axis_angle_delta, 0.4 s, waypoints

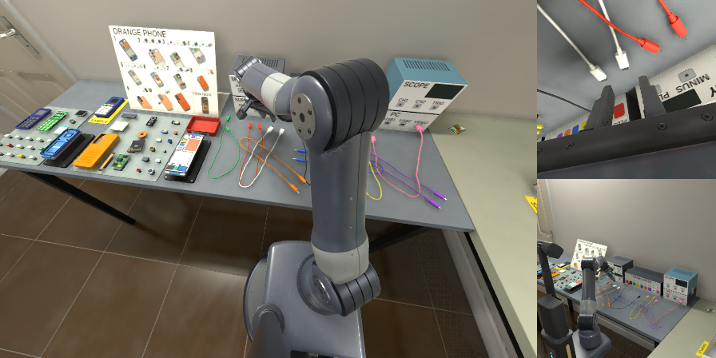R 582 238 897, 40 -17 -90, 39 92 0, 34. Base. Camera 10 164 1355, 53 7 -84, 13 -99 0

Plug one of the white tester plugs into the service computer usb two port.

position: -0.3 0.8 -0.2; rotation: -0.06 0.08 -0.99 1.6
base: 0.0 0.0 0.0
